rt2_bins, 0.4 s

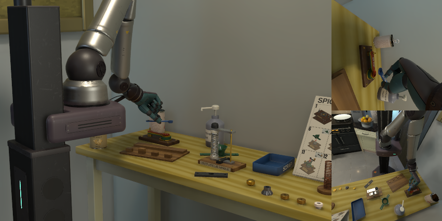R 479 195 872, 49 -43 -76, 72 69 7, 3, tips 15 33 124, 16 58 126, 7 45 65, -10 42 58, -22 41 52. Base. Camera -663 -1308 1281, 60 77 -19, 79 -62 0

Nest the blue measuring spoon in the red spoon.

0 141 147 132 128 128 70 255 128 128 128 128 128 128 128 128 128 128 128 128 128 128 128 128 128 128
